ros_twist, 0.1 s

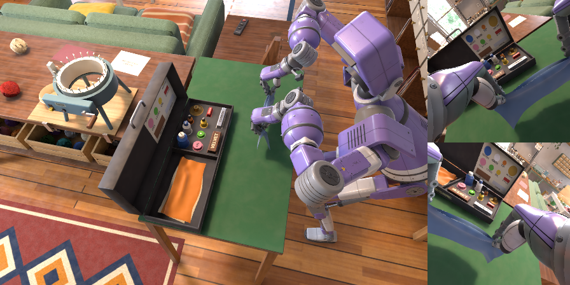R 450 -93 158, 1 4 -100, 100 -7 1, 0, tips 16 34 124, 21 46 124, 3 43 124, -12 47 121. L 459 84 155, 1 -4 -100, -100 7 -1, 0, tips 17 -36 124, 21 -49 125, 5 -45 124, -13 -47 122. Base. Camera 472 768 1096, 13 -53 -84, -98 -18 -4

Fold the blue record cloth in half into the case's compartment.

right_twist: {linear: {x: 0.000, y: 0.000, z: 0.000}, angular: {x: 0.00, y: 0.00, z: 0.00}}
right_gripper: {position: 0.000}
right_thumb: {thumb_x: 0.000, thumb_y: 0.000, thumb_z: 0.000}
right_index: {index_x: 0.000, index_y: 0.000, index_z: 0.000}
right_middle: {middle_x: 0.000, middle_y: 0.000, middle_z: 0.000}
right_ring: {ring_x: 0.000, ring_y: 0.000, ring_z: 0.000}
left_twist: {linear: {x: 0.000, y: 0.000, z: 0.000}, angular: {x: 0.00, y: 0.00, z: 0.00}}
left_gripper: {position: 0.000}
left_thumb: {thumb_x: 0.000, thumb_y: 0.000, thumb_z: 0.000}
left_index: {index_x: 0.000, index_y: 0.000, index_z: 0.000}
left_middle: {middle_x: 0.000, middle_y: 0.000, middle_z: 0.000}
left_ring: {ring_x: 0.000, ring_y: 0.000, ring_z: 0.000}
cmd_vel: {linear: {x: 0.045, y: 0.137}, angular: {z: 0.00}}
